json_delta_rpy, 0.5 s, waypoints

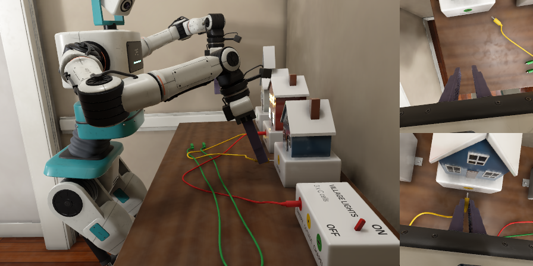R 521 -327 54, 35 -1 -94, -1 -100 0, 11. L 417 180 151, 0 0 -100, 0 -100 0, 28. Base. Camera 414 -1113 352, -6 96 -28, 100 4 -5

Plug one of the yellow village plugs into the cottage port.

{"right": {"position": {"x": 5.1, "y": 0.6, "z": 1.8}, "rotation": {"roll": 0.2, "pitch": -0.4, "yaw": 0.0}, "grip": 0.00}, "left": {"position": {"x": 0.1, "y": -0.1, "z": 0.0}}, "base": {"forward": 0.1, "left": 0.0, "turn_left": 0.0}}
